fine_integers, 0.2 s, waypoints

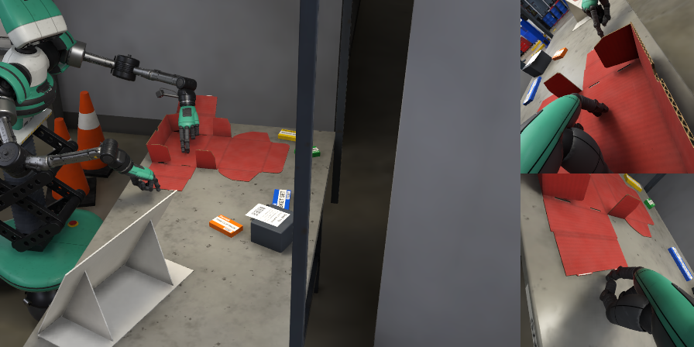R 621 -359 796, 1 -7 -100, 74 67 -4, 0, tips 32 78 95, 29 110 121, 5 40 64, -10 38 59, -22 38 54. L 661 23 795, 2 -3 -100, -26 96 -3, 96, tips 15 13 122, 23 -104 125, 6 -106 125, -10 -40 66, -21 -39 60. Base. Camera 1364 -2209 2071, -16 84 -52, 98 18 0
62096,-35870,79637,12540,28387,-952,0,3248,7758,9472,2873,10987,12140,511,3981,6394,-999,3766,5871,-2155,3781,5412,66090,2273,79472,-4109,30939,-503,9600,1513,1328,12178,2336,-10383,12495,630,-10639,12530,-955,-3985,6601,-2145,-3867,5974,0,0,0

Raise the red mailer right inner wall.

62410,-35856,78844,12547,28429,-1005,0,3242,7759,9465,2857,10904,12189,516,4003,6466,-1024,3807,5916,-2125,3785,5397,65961,2419,77423,-4087,31156,-58,8938,1428,722,12259,2395,-10582,12448,630,-10257,12709,-963,-3970,6513,-2089,-3857,5944,-2,-7,7
